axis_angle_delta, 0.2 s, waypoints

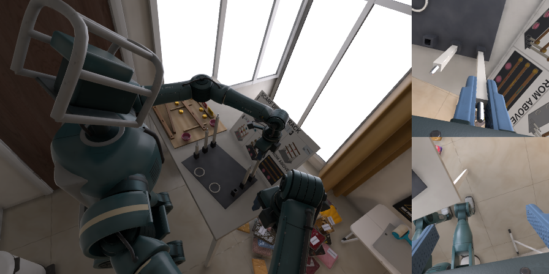R 379 -300 328, -1 -2 -100, 1 -100 2, 110. L 565 -11 199, 0 0 -100, 92 39 0, 11. Base. Camera 129 -400 869, 27 61 -74, 94 -33 8

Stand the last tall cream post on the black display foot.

right position: 0.0 0.1 0.0; rotation: 0.79 -0.50 -0.36 0.6
left position: 0.0 0.0 0.0; rotation: 0.03 0.43 -0.90 0.6; gripper: 3.0
base: 0.0 0.0 0.0
